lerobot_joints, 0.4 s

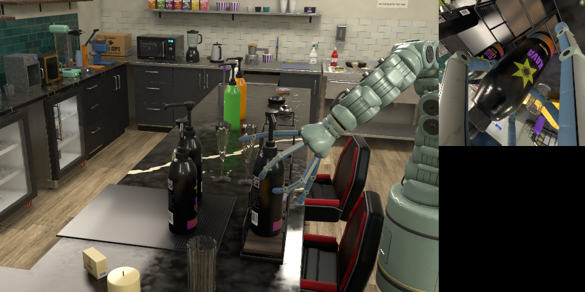R joints -60 5 6 23 -59 18 -11, 511 330 1311, 70 5 -71, -7 100 0, 76, tips 0 -50 191, 116 -38 183, 24 34 191, -24 33 191, -116 -38 183. Torso joints 269. Camera 433 1421 1777, 18 -93 -33, -98 -20 2
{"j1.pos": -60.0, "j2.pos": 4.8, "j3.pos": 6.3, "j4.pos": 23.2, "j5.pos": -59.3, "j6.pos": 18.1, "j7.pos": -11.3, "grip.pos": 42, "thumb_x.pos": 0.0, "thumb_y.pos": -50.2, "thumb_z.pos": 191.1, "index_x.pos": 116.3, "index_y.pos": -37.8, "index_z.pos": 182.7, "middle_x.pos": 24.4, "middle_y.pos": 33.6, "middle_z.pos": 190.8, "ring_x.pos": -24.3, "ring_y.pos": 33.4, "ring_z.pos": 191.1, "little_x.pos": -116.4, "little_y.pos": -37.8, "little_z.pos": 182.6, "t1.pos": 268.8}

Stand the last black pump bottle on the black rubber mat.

{"j1.pos": -64.7, "j2.pos": 4.3, "j3.pos": 8.1, "j4.pos": 20.0, "j5.pos": -56.9, "j6.pos": 21.8, "j7.pos": -21.5, "grip.pos": 34, "thumb_x.pos": 0.0, "thumb_y.pos": -12.9, "thumb_z.pos": 181.2, "index_x.pos": 109.3, "index_y.pos": -35.1, "index_z.pos": 187.0, "middle_x.pos": 6.3, "middle_y.pos": 8.8, "middle_z.pos": 182.8, "ring_x.pos": -6.2, "ring_y.pos": 8.7, "ring_z.pos": 182.3, "little_x.pos": -108.1, "little_y.pos": -35.2, "little_z.pos": 187.2, "t1.pos": 269.1}
